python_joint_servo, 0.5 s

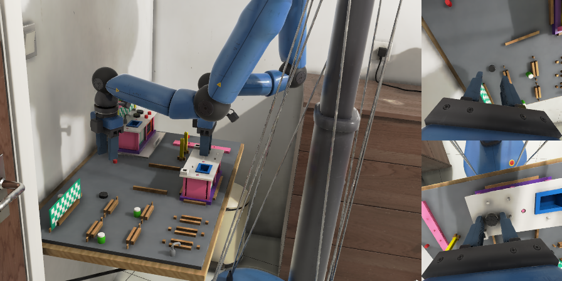R joints -38 -18 113 0 -95 38, 269 -66 874, 0 0 -100, 0 100 0, 36. L joints -11 17 81 0 -98 70, 531 131 911, -1 0 -100, -86 50 0, 41. Torso joints 801. Base. Camera 36 1354 1536, 14 -91 -40, -98 -18 7
right.servo_j([-0.670, -0.320, 1.969, 0.001, -1.650, 0.669])
right.gripper.move(0.036)
left.servo_j([-0.184, 0.291, 1.414, 0.001, -1.710, 1.229])
left.gripper.move(0.041)
torso.move(0.801)
base.move(0.000, 0.000, 0.000)

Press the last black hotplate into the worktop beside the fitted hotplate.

right.servo_j([-0.549, -0.320, 2.089, 0.001, -1.771, 0.548])
right.gripper.move(0.026)
left.servo_j([-0.147, 0.306, 1.193, 0.001, -1.505, 1.192])
